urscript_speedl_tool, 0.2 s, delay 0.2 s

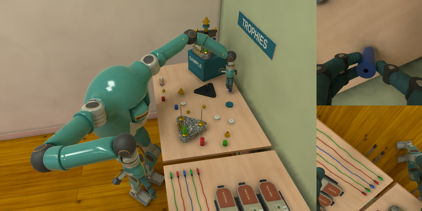R -159 748 413, 1 100 0, -75 0 66, 126, tips 0 -75 146, 12 74 147, -12 74 147. L 408 998 1264, 9 99 -5, 48 0 88, 18, tips 0 16 145, 12 -18 146, -12 -19 146. Base. Camera 1056, -8 66 74, 99 11 0

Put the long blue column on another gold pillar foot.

speedl(in_tool([0.000, 0.000, 0.000, 0.00, 0.00, 0.00]), a=5) # right
rq_move(0) # right
set_thumb([0.000, 0.000, 0.000]) # right
set_index([0.000, 0.000, 0.000]) # right
set_middle([0.000, 0.000, 0.000]) # right
speedl(in_tool([-0.004, -0.198, -0.098, 0.08, -0.01, 0.81]), a=5) # left
rq_move(249) # left
set_thumb([0.000, 0.000, 0.000]) # left
set_index([0.000, 0.000, 0.000]) # left
set_middle([0.000, 0.000, 0.000]) # left
set_base([0.000, 0.000, 0.00])
